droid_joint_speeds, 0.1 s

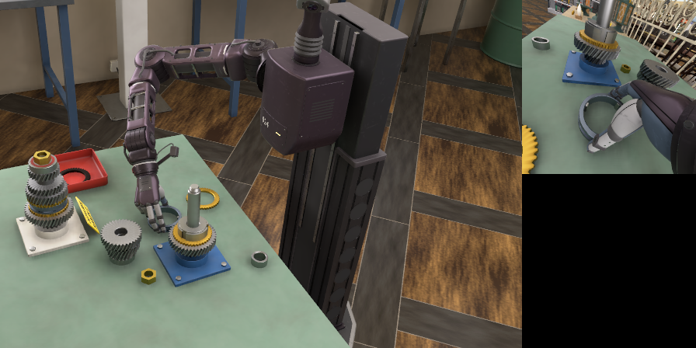R joints 73 48 -103 109 93 -30 -1, 397 -32 13, -30 23 -93, 53 85 4, 81, tips 13 -8 104, 20 88 105, 6 85 105, -8 35 49, -18 34 45. Torso joints 589. Base. Camera 847 1045 992, -46 -68 -58, -86 50 10

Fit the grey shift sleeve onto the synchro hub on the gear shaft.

[0.00, -0.01, 0.00, 0.00, 0.00, 0.00, 0.01, 0.18, -0.003, 0.030, 0.000, -0.008, -0.017, 0.000, -0.003, -0.012, 0.001, 0.000, 0.000, 0.000, 0.000, 0.000, 0.000, 0.000, 0.000, 0.000, 0.00]
